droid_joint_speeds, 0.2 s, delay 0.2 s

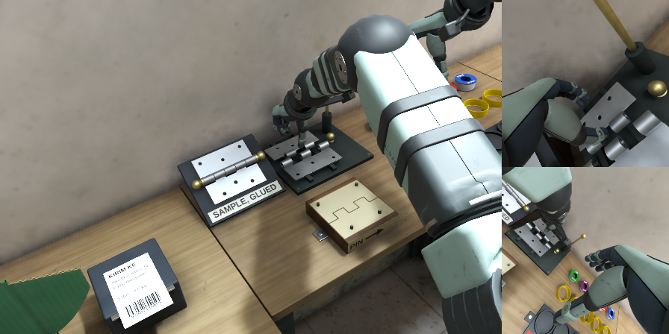R joints 152 17 62 118 61 -12 8, 450 -64 257, 0 0 -100, 100 0 0, 81, tips 13 -10 103, 18 89 104, 3 90 105, -11 90 102. L joints 116 -13 14 67 16 -11 7, 668 53 48, 1 -1 -100, -100 0 -1, 46, tips 13 -10 105, 20 -69 105, 5 -70 105, -9 -34 56. Torso joints 685. Base. Camera -7 477 646, 69 -32 -65, -50 -86 -10

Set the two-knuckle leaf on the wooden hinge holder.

[0.00, 0.00, 0.00, 0.00, 0.00, 0.00, 0.00, 0.00, 0.000, 0.000, 0.000, 0.000, 0.000, 0.000, 0.000, 0.000, 0.000, 0.000, 0.000, 0.000, -0.12, -0.01, -0.02, -0.07, 0.00, 0.05, 0.00, 0.39, 0.000, 0.000, 0.000, 0.000, 0.000, 0.000, 0.000, 0.000, 0.000, 0.000, 0.000, 0.000, 0.000, 0.000, 0.000, 0.00]
